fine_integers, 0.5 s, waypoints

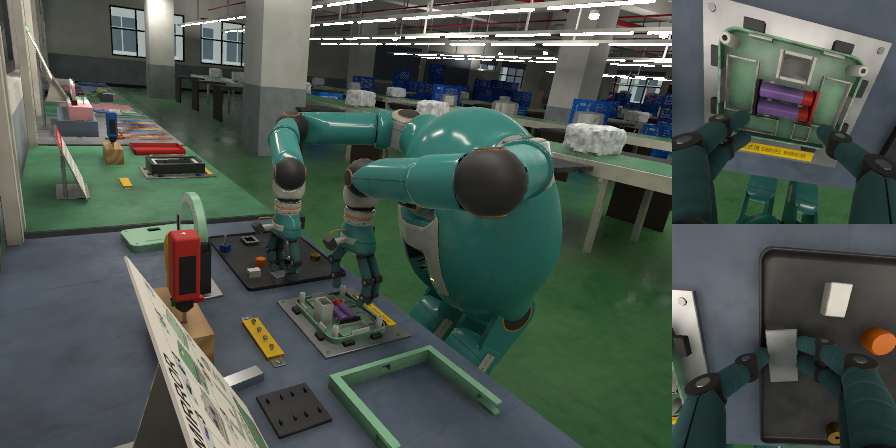R 453 -28 28, 1 0 -100, 30 -96 0, 25, tips 0 -23 145, 12 19 146, -12 19 146. L 360 159 66, 0 -1 -100, 34 -94 1, 68, tips 0 43 146, 12 -42 147, -12 -42 147. Base. Camera 708 930 483, -35 -88 -31, -94 34 9
45341,-2797,2840,31036,4705,76,2495,0,-2268,14500,1151,1941,14624,-1151,1933,14623,36033,15915,6608,30888,5363,46,6769,0,4266,14552,1152,-4219,14682,-1151,-4207,14691,0,0,0

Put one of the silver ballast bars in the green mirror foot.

44808,-1988,5723,30725,6383,64,927,0,-139,13696,1151,337,14022,-1151,329,14020,37811,18235,9459,30157,8599,63,4387,0,3001,14555,1151,-2952,14686,-1152,-2940,14695,-6,-27,-1
